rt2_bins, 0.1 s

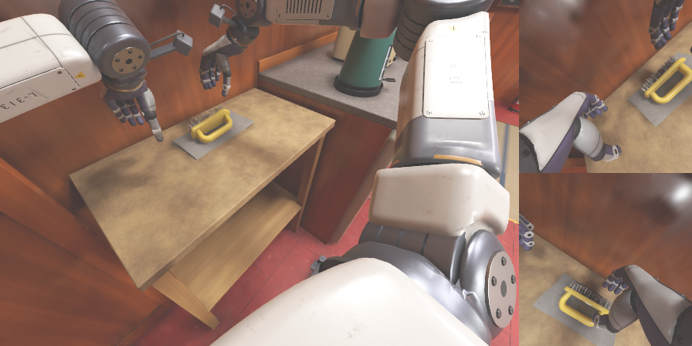R 645 -291 698, -2 20 -98, 96 28 4, 53, tips 15 13 124, 21 81 126, 4 81 126, -12 81 122, -27 83 109. L 573 -86 689, 3 0 -100, -100 -5 -3, 70, tips 15 -4 124, 21 -89 125, 4 -90 125, -12 -90 121, -28 -92 108. Base. Camera 114 -48 946, 55 -41 -73, -60 -80 0

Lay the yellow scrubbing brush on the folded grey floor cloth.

1 128 128 128 128 128 128 114 128 128 128 128 128 128 128 128 128 128 128 128 128 128 128 128 128 128 128 128 128 69 128 128 128 128 128 128 128 128 128 128 128 128 128 128 128 128 128 128
